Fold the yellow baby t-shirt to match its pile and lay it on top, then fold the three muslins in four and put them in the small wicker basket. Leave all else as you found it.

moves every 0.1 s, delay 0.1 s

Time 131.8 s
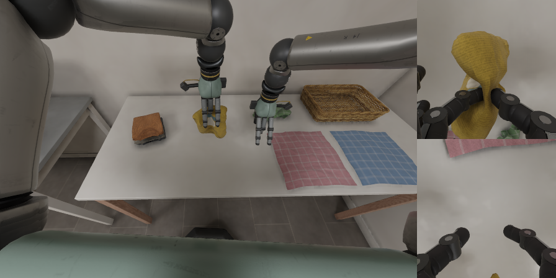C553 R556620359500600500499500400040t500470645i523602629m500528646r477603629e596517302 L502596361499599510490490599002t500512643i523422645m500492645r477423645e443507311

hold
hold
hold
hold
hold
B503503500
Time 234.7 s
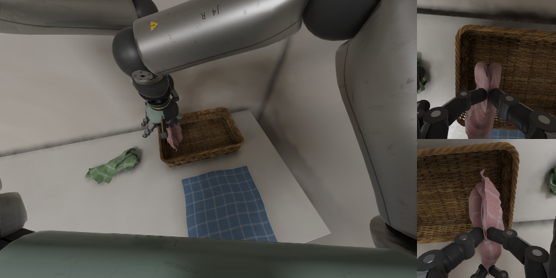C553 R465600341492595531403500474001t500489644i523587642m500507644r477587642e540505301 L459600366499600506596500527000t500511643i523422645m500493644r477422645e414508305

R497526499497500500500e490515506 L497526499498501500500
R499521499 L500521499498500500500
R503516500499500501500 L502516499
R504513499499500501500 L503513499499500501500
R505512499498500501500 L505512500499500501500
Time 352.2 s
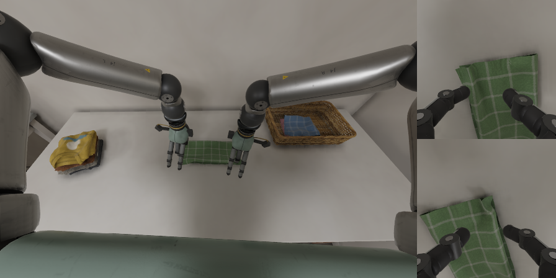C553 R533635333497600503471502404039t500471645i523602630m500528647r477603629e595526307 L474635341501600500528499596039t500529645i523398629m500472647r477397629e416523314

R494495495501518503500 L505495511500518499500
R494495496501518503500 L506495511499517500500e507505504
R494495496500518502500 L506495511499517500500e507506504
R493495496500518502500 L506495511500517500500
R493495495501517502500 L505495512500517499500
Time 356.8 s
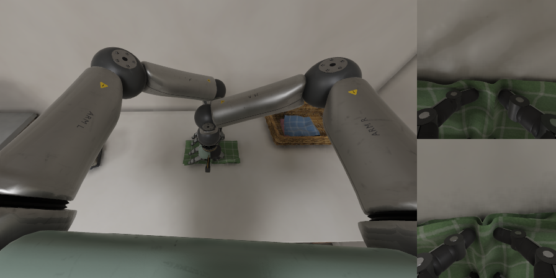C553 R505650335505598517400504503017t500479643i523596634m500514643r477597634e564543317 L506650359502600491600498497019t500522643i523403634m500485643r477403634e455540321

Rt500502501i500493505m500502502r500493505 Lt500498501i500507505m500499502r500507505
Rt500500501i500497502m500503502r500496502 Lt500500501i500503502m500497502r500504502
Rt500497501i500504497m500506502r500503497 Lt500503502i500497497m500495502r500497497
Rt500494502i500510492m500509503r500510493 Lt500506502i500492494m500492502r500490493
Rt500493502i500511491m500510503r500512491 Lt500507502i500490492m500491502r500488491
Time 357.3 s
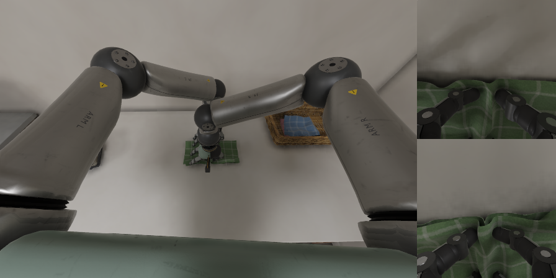C553 R505650335505598517400504503017t500481643i523593637m500515644r477592637e564543318 L506650359502600491600498497017t500519643i523407637m500484645r477408637e454540321

Rt500494502m500510503 Lt500507501i500491493m500491502
Rt500495501m500510503 Lt500507501m500492502r500496496
Rt500496500m500510502 Lt500506501m500493502
Rm500510502 Lm500493502
Rt500501500m500508503 Lt500499500m500499501
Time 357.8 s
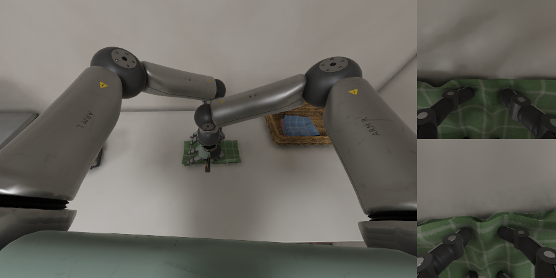C553 R505650335505598517400504503030t500473645i523602629m500521646r477602629e564543318 L506650359501600492600498497030t500526645i523397629m500478646r477398630e454540322

Rt500504499i500500501m500498500 Lt500494499i500502502m500507499r500502502
Rt500509498i500497503m500491498r500497502 Lt500490497i500505505m500513496r500504504
Rt500512496i500494505m500485495r500494505 Lt500489497i500507506m500515495r500506505
Ri500494505m500486496r500494505 Lt500490497i500507506m500512496r500506505
Rt500508498i500494505m500490497r500494505 Lt500493499i500506505r500506505
Rt500506499i500494505m500494499r500494505 Lt500495500i500506505m500504500r500507505
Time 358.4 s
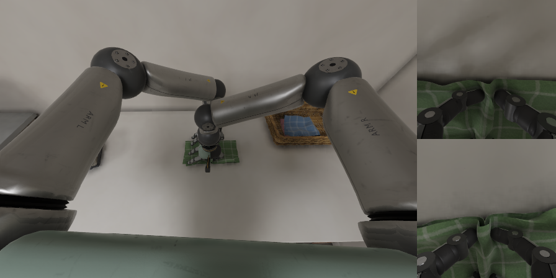C553 R505650335505598517400504503010t500482642i523598633m500510642r477598633e564543317 L506650359502600491600498497007t500517642i523403634m500492642r477403634e455540321

Rt500506499i500493505m500493498r500493505 Lt500496500i500506504r500507505
Rt500504500i500493505m500495499r500493505 Lt500498501m500500502r500507504
Rt500502501i500493504m500498500r500496503 Lt500500501i500503502m500498502r500507504
Rt500500501i500494504m500500501r500497502 Li500502501m500497502r500505503
Rt500499501i500496502m500501501r500501499 Lt500501501i500501500m500497502r500502501
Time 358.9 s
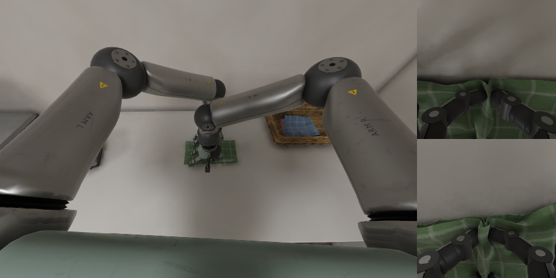C553 R505650335505598517400504503004t500487642i523591639m500509643r477589640e564543317 L506650359502600491600498497002t500513643i523411640m500493643r477413640e454540321

Rt500499501m500501501r500504497 Li500498498m500497502r500497498
Ri500500499m500502501 Lt500502501m500497501r500494496
Rt500499501i500502498 Li500495496m500497501r500492495
Rt500499501i500504497m500502501r500503498 Lt500502501i500494496r500492495
Ri500506497m500503501r500503497 Li500494496r500494496
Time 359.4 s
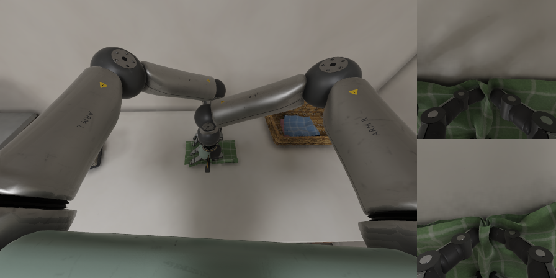C553 R505650335505598517400504503006t500486643i523589639m500510645r477592638e564543318 L506650359501600491600498497005t500513643i523410638m500490645r477410639e455540321

Ri500506496r500504497 Li500495497r500495496
Ri500504497r500504497 Li500496497r500496497
Rt500499501i500502498 Lm500497501
R500500499t500498501i500504497m500503502r500503497 L500500499t500502501i500497498r500497497
R500499499500500501500t500501501i500509492m500501502r500505495 L500499499t500501502i500495496m500500502r500496496
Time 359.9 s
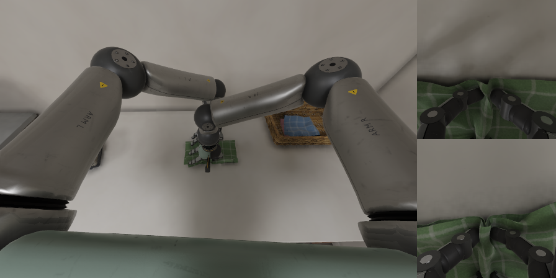C553 R505650335505598517400504503007t500486644i523593637m500511645r477597634e564543318 L506650359501600491600498497006t500514643i523402633m500490645r477402633e454540321

R500498499500500503500t500503501m500499502 L500498499500500501500t500498502m500501502
R501498499500500504500m500498501 L500498499500500502500m500502501
R501499499500500503500t500505500m500496500 Lt500496500m500504500
R500497499t500505500m500495500 L500497498t500495500m500505500
R499494499501500501500t500505500m500494500 L499493498501500501500t500494500m500505500
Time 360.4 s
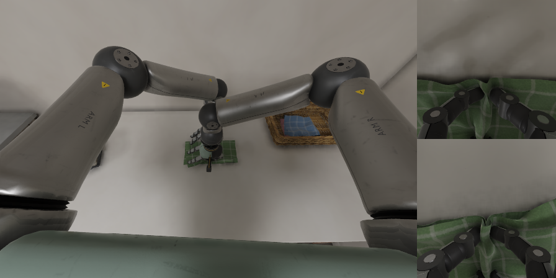C553 R505649335501599517400500503005t500488645i523598633m500510647r477602629e568543317 L505649359500600491600500497004t500512645i523397629m500490647r477398629e456539321

R499490499502500501500t500506500m500494500e502493499 L499490499m500506500
R500489499t500506500m500492499e503492499 L500489499501500501500t500494499m500507499
R501484499501500501500t500507499m500491498e504489498 L500484499502500501500t500493499m500508498
R501476499502500500500t500505498m500491496r500500501 L500475498502500500500t500494498m500508497
R500469499t500510495i500503498m500483492r500498502 L500469498t500490496i500502502m500515493r500502502
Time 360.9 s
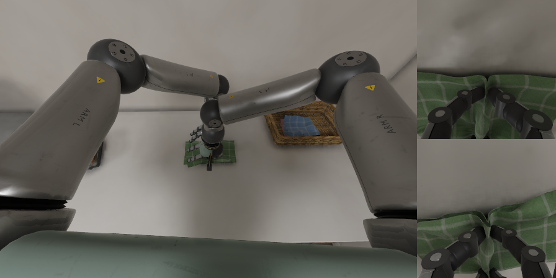C553 R505644335499598519400498503001t500491647i523598633m500510649r477602629e570539316 L505644359498600493600502497000t500510646i523397629m500492649r477398629e455535320

R499466498502500499500t500514494i500499501m500477489r500495504 L500466499502500499500t500486493i500506505m500522489r500504504
R500466498t500515493i500496503m500476488r500494505 L499466499t500485493i500508506m500523489r500506505
R500467499502500499500i500493505r500494505e501477494 L499467498502500500500i500507506r500506505
R500467499i500493505r500494505e498467490 L500467499502500500500i500506505r500506505
R500467499502500499500i500493504r500494505e498467489 L500467499502500499500i500507505r500507505
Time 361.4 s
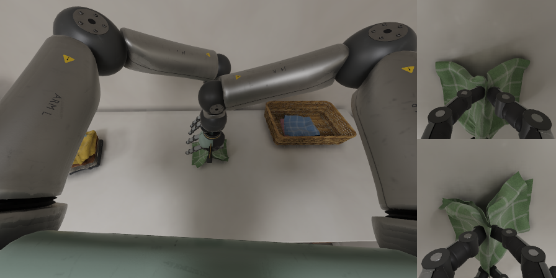C553 R505627335500597523400499502000t500492646i523595636m500509649r477597633e571527314 L505627359499600497600501497000t500509647i523404635m500491649r477403634e451524318

R499467498i500493504r500493504e499470488 L500467498i500506504r500507505
R499467498502500499500i500493504r500493504e498469486 L500467498501500500500r500507504
R500473499i500493504r500493504e498475488 L500472499502500500500i500504502r500507504
R500487498i500493504r500493504e500489495 L499486499501500500500i500504503r500507504
Ri500494503r500493504 Li500505503r500507504
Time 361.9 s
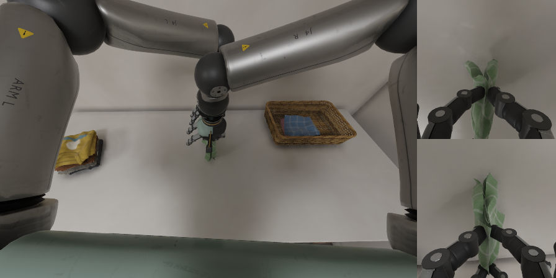C553 R505609335501597526400500503000t500492646i523585642m500509649r477587640e570510307 L506609359500600500600500497000t500509647i523412640m500491649r477413640e449513314

R500500500r500493504 Lr500507503
R500500500 Li500499499
Ri500498501r500496501 Li500500499r500504502
Rr500498500 Li500501500
Rr500499500 L500499498i500503501
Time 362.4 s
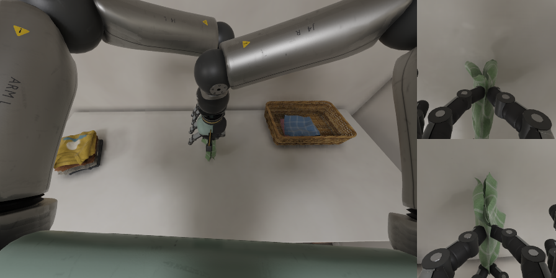C553 R505609335501597526400500503000t500492646i523579645m500509649r477579645e570509306 L505609359500600500600500497000t500509647i523415642m500491649r477422645e449513314

R500499498 Li500505502
L500499499i500505502
Li500504502
hold
hold
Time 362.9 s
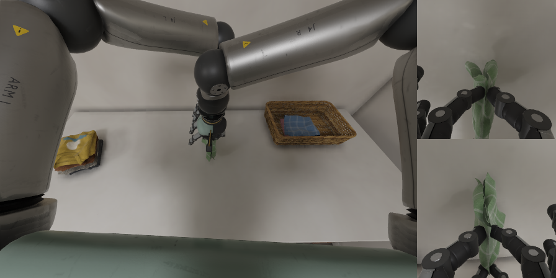C553 R505609335501597526400500503000t500492646i523578645m500509649r477578645e570509307 L506609359500600500600500497000t500509647i523421644m500491649r477423646e449513314

hold
hold
hold
hold
hold
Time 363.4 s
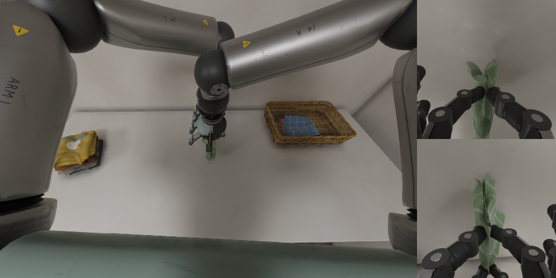C553 R505609335501597526400500503000t500492646i523578645m500509649r477578645e570509307 L506609359500600500600500497000t500509647i523422645m500491649r477423646e449513314

hold
hold
hold
hold
hold
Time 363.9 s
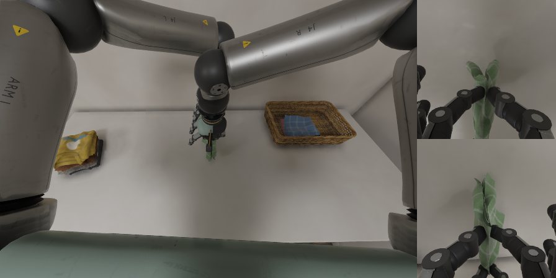C553 R505609335501597526400500503000t500492646i523578645m500509649r477578645e570509307 L506609359500600500600500497000t500509647i523422645m500491649r477423646e449513314

hold
hold
hold
hold
R485490501502497500500 L486491501501497500500
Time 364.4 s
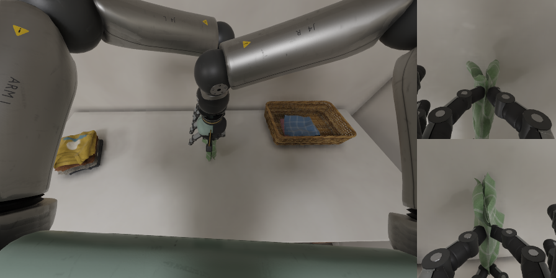C553 R505609335501597526400500503000t500492646i523578645m500509649r477578645e570509307 L506609359500600500600500497000t500509647i523422645m500491649r477423646e449513314

R471480504503494501500 L472483503503495500500
R465475505503492500500 L464479503503494500500
R466475504503492500500 L465479502502493500500
R467475505504492501500e477489493 L466479503502493500500
R468476505504492501500e477489492 L468480504503494501500
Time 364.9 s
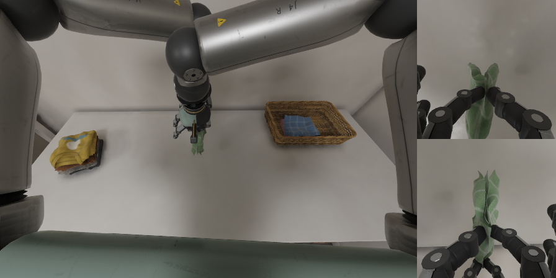C553 R490598337497595530400500491000t500492646i523578645m500509649r477578645e562505305 L491600361500600504600500508000t500509647i523422645m500491649r477423646e437508311

R468476505504492501500 L467480504503493501500
R468476505503492501500 L468480504503493501500
R468476505503492500500 L468480504503494500500
R470478505503493500500 L467480503502494500500
R481486502502496501500 L467479503502493501500
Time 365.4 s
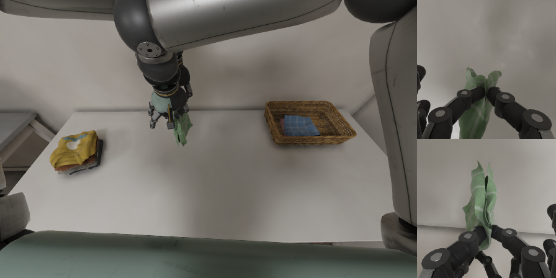C553 R471585341492593535403500476000t500492646i523578645m500509649r477578645e549500300 L472589363498600509598500520000t500509646i523422645m500491649r477423646e423503305

R495494500501498501500 L471481503503494501500
R502498499 L484488502e494493492
L496496500500499501500
hold
hold
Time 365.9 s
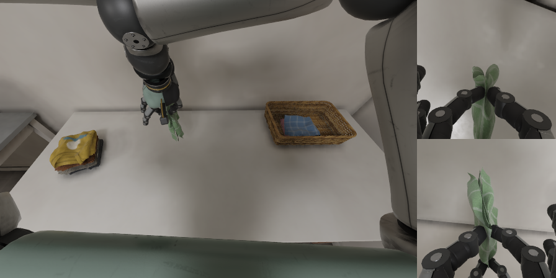C553 R468583342490593536404500473000t500492646i523578645m500509649r477578645e546499299 L462583365497599512596500527000t500509646i523422645m500491649r477423646e417499300

hold
hold
hold
R502499499
hold
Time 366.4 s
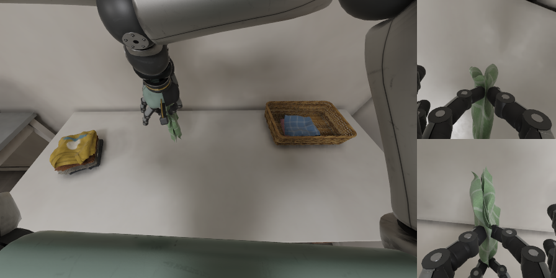C553 R468583342490593536404500473000t500492646i523578645m500509649r477578645e546499299 L462583365497599511596500527000t500509646i523422645m500491649r477423646e417499300

R502499499
hold
hold
hold
hold
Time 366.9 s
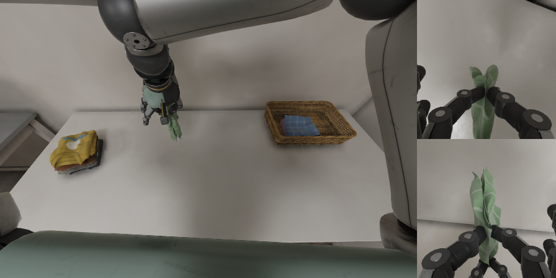C553 R468583342490593536404500473000t500492646i523578645m500509649r477578645e546499299 L462583365497599511596500527000t500509646i523422645m500491649r477423646e417499300

hold
hold
B501497499
B504490496
B508480493
B512472490
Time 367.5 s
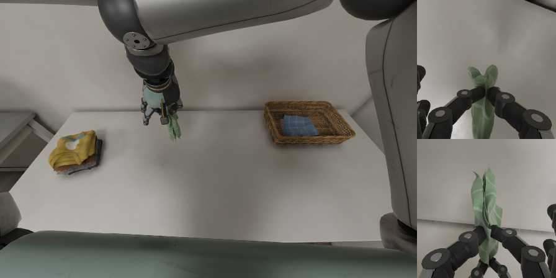C553 R469583342490593536404500473000t500492646i523578645m500509649r477578645e547499300 L462583365497599512596500527000t500509646i523422645m500491649r477423646e418499301

B515464487
B518457484
B521450481
B522447480
B523443478
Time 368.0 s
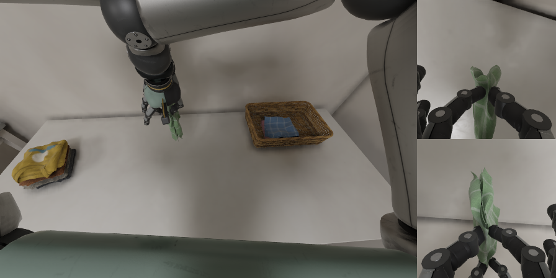C553 R469583342490593536404500473000t500492646i523578645m500509649r477578645e547499299 L463583365497599511596500527000t500509646i523422645m500491649r477423646e418499301

B524439477
B525437476
B526436476
B526436476
B525438477
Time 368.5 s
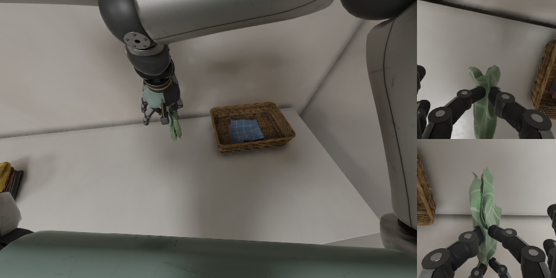C553 R469583342490593536404500473000t500492646i523578645m500509649r477578645e546499299 L462583365497599511596500527000t500509647i523422645m500491649r477423646e417499300

B523443479
B521447480
B520452482
B517458484
L500499499 B514466487
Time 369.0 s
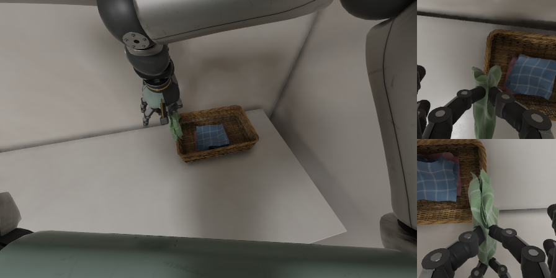C553 R468583342490593536404500473000t500492646i523578645m500509649r477578645e546499299 L462583365496599511596500527000t500509647i523422645m500491649r477423646e416499300

B511473489
B508482493
L497499498501500499500 B504490496
hold
hold
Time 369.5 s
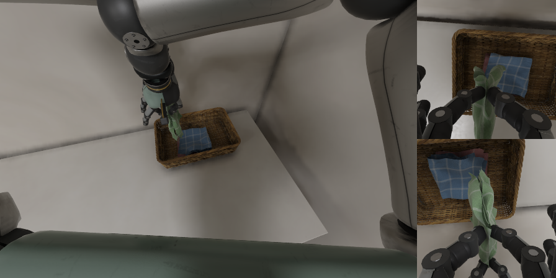C553 R468583342489593536404499473000t500492646i523578645m500509649r477578645e545499299 L462583365496599512596500527000t500509647i523422645m500491649r477423646e415498299

hold
hold
hold
hold
hold
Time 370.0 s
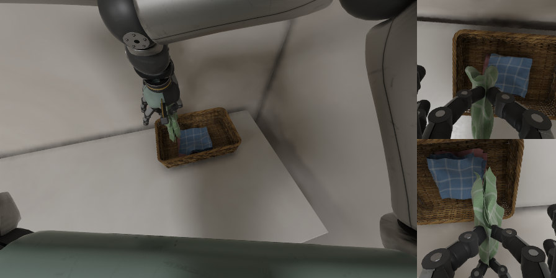C553 R469583342490593536404500473000t500492646i523578645m500509649r477578645e546499299 L462583365497599512596500527000t500509647i523422645m500491649r477423646e416499300

hold
hold
R501499499
hold
hold
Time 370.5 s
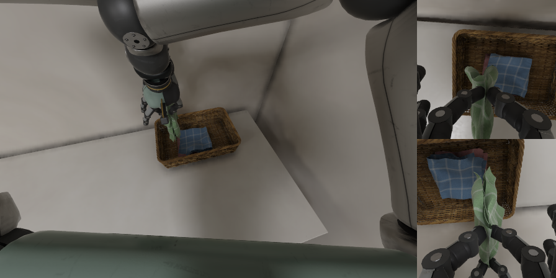C553 R468583342490593536404500473000t500492646i523578645m500509649r477578645e546499299 L462583365497599512596500527000t500509647i523422645m500491649r477423646e416499300

hold
hold
hold
hold
hold
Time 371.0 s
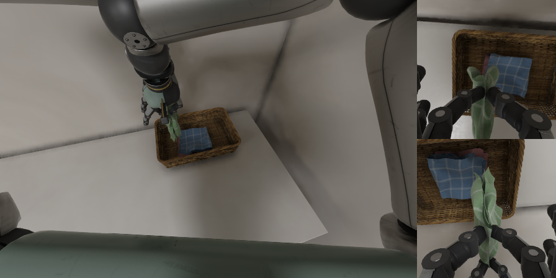C553 R469583342490593536404500473000t500492646i523578645m500509649r477578645e546499299 L462583365497599512596500527000t500509647i523422645m500491649r477423646e416499300

hold
hold
hold
hold
hold
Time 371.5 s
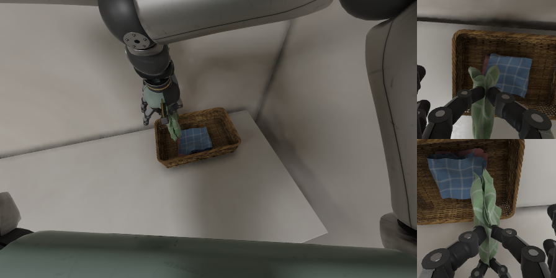C553 R469583342490593536404500473000t500492646i523578645m500509649r477578645e546499299 L462583365497599512596500527000t500509647i523422645m500491649r477423646e416499300

hold
hold
hold
hold
R498508498 L498509498499500500500
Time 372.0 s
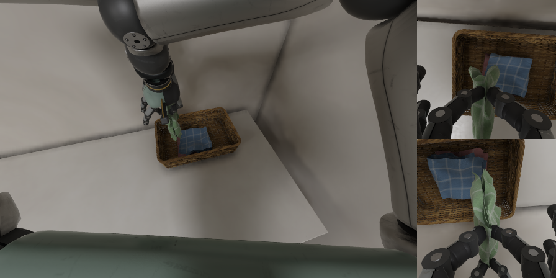C553 R469583342490593536404500473000t500492646i523578645m500509649r477578645e546499299 L462583365497599512596500527000t500509647i523422645m500491649r477423646e416499300

R494518497499500500500 L494518498
R492522498498500499500 L492522498499500500500
R492521498 L492522499498500499500
R493521497499500500500 L493521498
R494521497498500500500 L493521497499500500500
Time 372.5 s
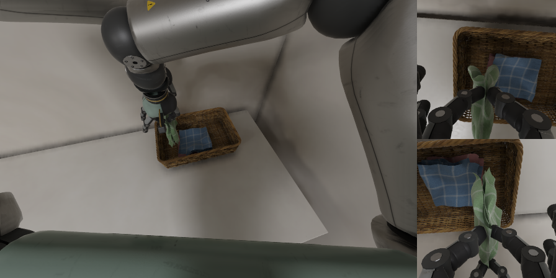C553 R465593341491594534404500473000t500492646i523578645m500509649r477578645e542504301 L459593365498600509596500527000t500509647i523422645m500491649r477423646e413503302

R494521497 L493521497498500500500
R494520497499500500500 L494521498
R499519499 L499519500499500500500
R506516500499500501500e503508505 L506515501499500501500
R510514501498500501500 L510513502499500501500
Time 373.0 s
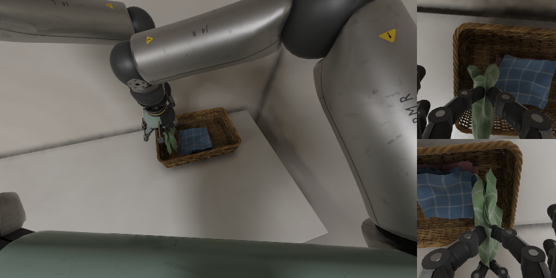C553 R462605341491595531404500473000t500492646i523578645m500509649r477578645e537511304 L456605364498600506596500527000t500509647i523422645m500491649r477423646e411509305

R511513501498500501500 L511514501499500501500
R514510502499500502500 L514511503499500501500
R518508504499500502500 L518508504499500502500
R521507505499500502500 L522506504499500502500
R522506504499500502500 L522506504499500502500
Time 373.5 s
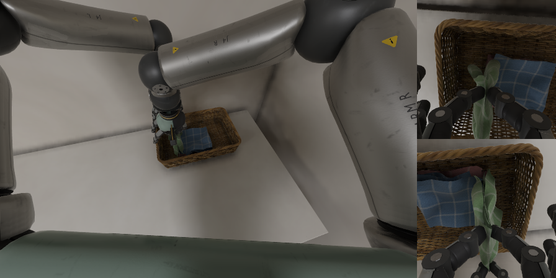C553 R470611343489595528404497473000t500492646i523578645m500509649r477578645e544514308 L463611366495600504596504527000t500509646i523422645m500491649r477423646e419513310

R521506504498500502500 L521506504499500502500
R520507504498500502500 L520507504499500502500
R519509504499500502500 L518509504499500502500
R518511504499500503500e520506504 L517511503499500503500
R516511503499500503500 L516512503499500503500
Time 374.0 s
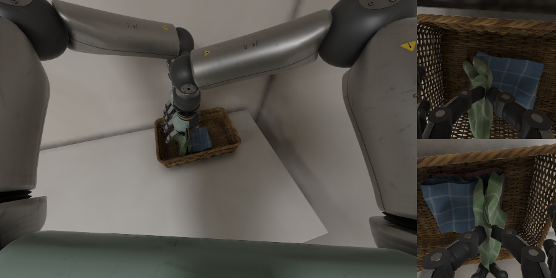C553 R480616346485595526404492473000t500492646i523578645m500509649r477578645e556517311 L473616369491600501596508527000t500509646i523422645m500491649r477423646e432516315

R516511503499500503500 L517511503499500502500
R516512503499500503500 L517512503499500502500
R516512504499500503500 L516512503499500503500
R517512504499500502500 L516512503499500503500
R516512503499500502500 L516512503499500503500
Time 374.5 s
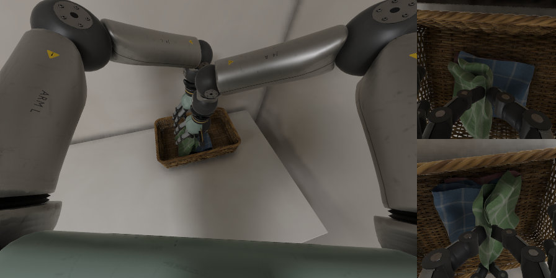C553 R488623348480595524405486473000t500492646i523578645m500509649r477578645e567521312 L482623371486599498595514526000t500509646i523422645m500491649r477423646e446523318

R513511502499500503500 L513511502
R510510502499500503500 L510511501500500502500
R509511502499500503500 L508511501500500503500
R509511502499500503500 L509511501499500503500
R510511502500500503500 L510511501499500503500
